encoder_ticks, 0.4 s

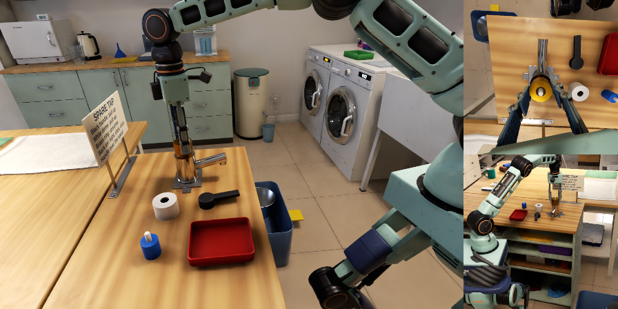R joints 47 48 24 59 -19 77 -32, 545 -358 904, -1 0 -100, -12 99 0, 48. Torso joints 241. Base. Camera 563 258 1206, -21 -84 -50, -96 27 -4
2577,2591,2323,2722,1837,2922,1683,48,241,0,0,2048

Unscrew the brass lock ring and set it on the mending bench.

2636,2617,2449,2716,1748,2945,1158,39,241,0,0,2048
